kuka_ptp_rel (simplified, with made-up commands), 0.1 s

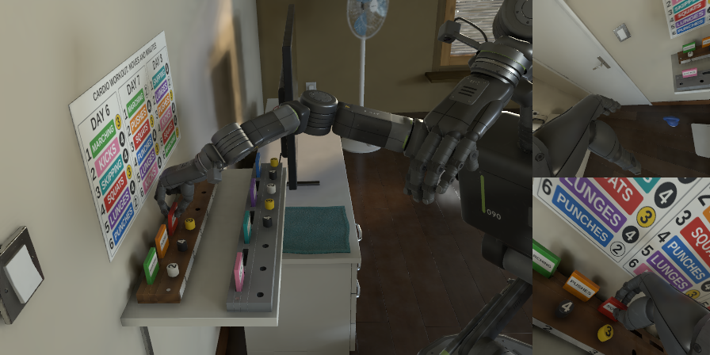R joints 126 47 -107 70 -123 69 -117, 727 -440 933, 19 -19 -96, 79 -55 27, 4, tips 15 37 124, 25 56 125, 6 56 125, -10 43 56, -22 42 51. L joints 154 27 -88 79 100 -100 53, 509 112 1179, 0 0 -100, -100 0 0, 96, tips 15 12 123, 21 -106 124, 4 -106 125, -13 -107 122, -28 -104 102. Torso joints 125. Base. Camera 1011 503 1501, -44 -77 -46, -85 52 -7

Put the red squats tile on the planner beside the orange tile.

R: PTP_REL {A1 -0.63, A2 0.54, A3 0.26, A4 -0.30, A5 0.36, A6 -1.38, A7 -0.36}
R: GRIP(0.0)
